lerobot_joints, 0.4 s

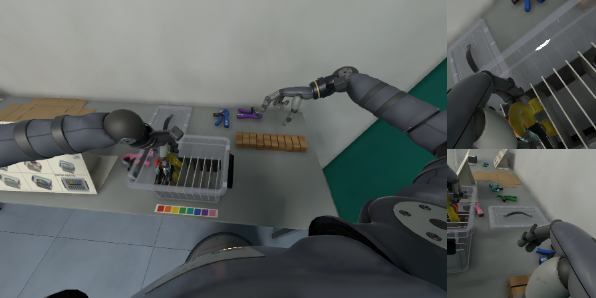R joints 59 76 -59 92 136 -62 -34, 493 -305 244, -19 52 -83, 72 65 24, 75, tips 15 2 124, 23 91 126, 7 92 126, -10 40 66, -22 39 59. L joints 94 42 -100 125 68 -72 69, 434 96 177, -24 5 -97, -92 30 25, 50, tips 15 -13 124, 24 -77 126, 5 -80 126, -10 -43 56, -22 -42 51. Torso joints 676. Base. Camera 122 -18 618, 57 -14 -81, -24 -97 0
{"right_j1.pos": 58.5, "right_j2.pos": 75.6, "right_j3.pos": -59.0, "right_j4.pos": 92.4, "right_j5.pos": 135.8, "right_j6.pos": -61.9, "right_j7.pos": -34.4, "right_grip.pos": 78, "right_thumb_x.pos": 15.3, "right_thumb_y.pos": 1.9, "right_thumb_z.pos": 124.4, "right_index_x.pos": 23.3, "right_index_y.pos": 91.5, "right_index_z.pos": 125.6, "right_middle_x.pos": 6.5, "right_middle_y.pos": 91.7, "right_middle_z.pos": 125.5, "right_ring_x.pos": -9.6, "right_ring_y.pos": 40.2, "right_ring_z.pos": 66.0, "right_little_x.pos": -21.6, "right_little_y.pos": 39.2, "right_little_z.pos": 59.0, "left_j1.pos": 94.3, "left_j2.pos": 42.5, "left_j3.pos": -100.0, "left_j4.pos": 124.5, "left_j5.pos": 67.9, "left_j6.pos": -71.9, "left_j7.pos": 69.2, "left_grip.pos": 53, "left_thumb_x.pos": 15.2, "left_thumb_y.pos": -13.2, "left_thumb_z.pos": 124.4, "left_index_x.pos": 24.2, "left_index_y.pos": -77.2, "left_index_z.pos": 125.6, "left_middle_x.pos": 5.2, "left_middle_y.pos": -80.0, "left_middle_z.pos": 125.6, "left_ring_x.pos": -10.0, "left_ring_y.pos": -43.4, "left_ring_z.pos": 55.7, "left_little_x.pos": -21.9, "left_little_y.pos": -41.6, "left_little_z.pos": 50.7, "t1.pos": 676.2, "forward.pos": 0.0, "left.pos": 0.0, "turn_left.pos": 0.0}

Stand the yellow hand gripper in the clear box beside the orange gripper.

{"right_j1.pos": 58.5, "right_j2.pos": 75.7, "right_j3.pos": -59.0, "right_j4.pos": 92.4, "right_j5.pos": 135.9, "right_j6.pos": -61.9, "right_j7.pos": -34.4, "right_grip.pos": 78, "right_thumb_x.pos": 15.3, "right_thumb_y.pos": 1.7, "right_thumb_z.pos": 124.4, "right_index_x.pos": 23.2, "right_index_y.pos": 91.7, "right_index_z.pos": 125.6, "right_middle_x.pos": 6.5, "right_middle_y.pos": 91.4, "right_middle_z.pos": 125.5, "right_ring_x.pos": -9.7, "right_ring_y.pos": 40.3, "right_ring_z.pos": 66.2, "right_little_x.pos": -21.4, "right_little_y.pos": 39.2, "right_little_z.pos": 59.1, "left_j1.pos": 90.1, "left_j2.pos": 41.3, "left_j3.pos": -101.9, "left_j4.pos": 122.2, "left_j5.pos": 63.0, "left_j6.pos": -69.6, "left_j7.pos": 69.6, "left_grip.pos": 37, "left_thumb_x.pos": 17.0, "left_thumb_y.pos": -42.9, "left_thumb_z.pos": 118.3, "left_index_x.pos": 22.1, "left_index_y.pos": -62.4, "left_index_z.pos": 122.6, "left_middle_x.pos": 5.9, "left_middle_y.pos": -63.7, "left_middle_z.pos": 121.3, "left_ring_x.pos": -10.1, "left_ring_y.pos": -42.8, "left_ring_z.pos": 55.9, "left_little_x.pos": -21.4, "left_little_y.pos": -41.2, "left_little_z.pos": 51.0, "t1.pos": 676.5, "forward.pos": 0.0, "left.pos": 0.0, "turn_left.pos": 0.0}
